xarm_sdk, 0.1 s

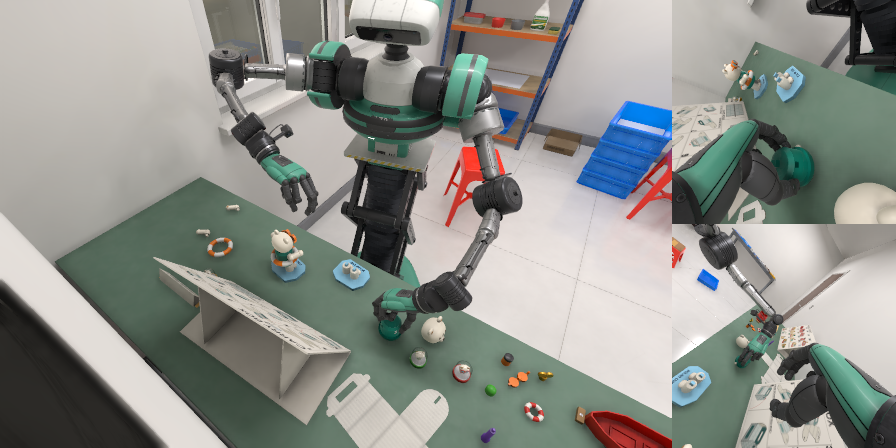R 472 -79 1116, 25 27 -93, 18 93 32, 36, tips 14 21 124, 24 72 125, 7 73 125, -10 41 66, -21 40 59. L 531 187 863, 24 -8 -97, 31 95 0, 43, tips 15 -17 124, 24 -74 125, 6 -76 125, -10 -40 61, -21 -39 55. Base. Camera 983 248 1619, -66 -31 -68, -40 92 -2
right.set_servo_cartesian([472.4, -78.8, 1116.1, 161.1, 10.7, 165.3])
right.set_gripper_position(321)
right.move_thumb(14.5, 21.4, 124.0)
right.move_index(23.9, 72.5, 125.4)
right.move_middle(6.5, 72.6, 125.1)
right.move_ring(-10.1, 40.6, 65.9)
right.move_little(-21.1, 39.5, 59.0)
left.set_servo_cartesian([531.0, 187.4, 862.7, 180.0, 14.8, 161.8])
left.set_gripper_position(384)
left.move_thumb(14.9, -16.9, 124.4)
left.move_index(24.3, -74.4, 125.5)
left.move_middle(6.0, -76.1, 125.3)
left.move_ring(-9.6, -40.0, 60.7)
left.move_little(-20.5, -39.3, 54.6)
base.move(0.0, 0.0, 0.0)

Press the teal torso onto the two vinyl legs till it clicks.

right.set_servo_cartesian([472.5, -79.3, 1115.9, 161.1, 10.7, 165.3])
right.set_gripper_position(324)
right.move_index(23.9, 73.0, 125.4)
right.move_middle(6.5, 72.7, 125.1)
right.move_ring(-9.8, 40.2, 65.3)
right.move_little(-21.5, 39.5, 58.4)
left.set_servo_cartesian([531.1, 187.4, 863.0, 180.0, 14.8, 161.8])
left.set_gripper_position(252)
left.move_thumb(19.1, -57.0, 111.2)
left.move_index(21.7, -52.9, 119.6)
left.move_middle(5.4, -55.7, 119.0)
left.move_ring(-9.7, -40.6, 58.1)
left.move_little(-20.7, -39.5, 53.0)
base.move(0.0, -0.2, 0.0)
